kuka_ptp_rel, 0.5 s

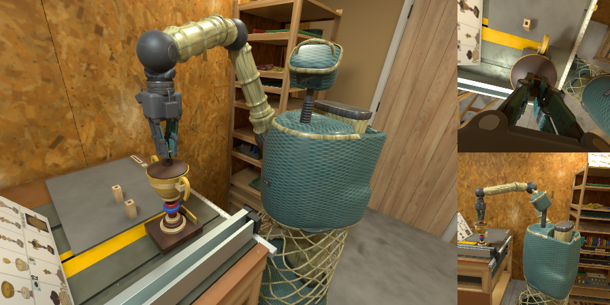R joints 156 2 47 89 -19 -76 117, 624 141 1177, 1 0 -100, -93 -38 -1, 11. Torso joints 475. Base. Camera 658 668 1401, -34 -84 -41, -93 36 4

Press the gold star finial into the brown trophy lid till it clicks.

PTP_REL {A1 0.10, A2 0.00, A3 -0.18, A4 0.26, A5 0.11, A6 0.24, A7 -0.11}
GRIP(0.4)
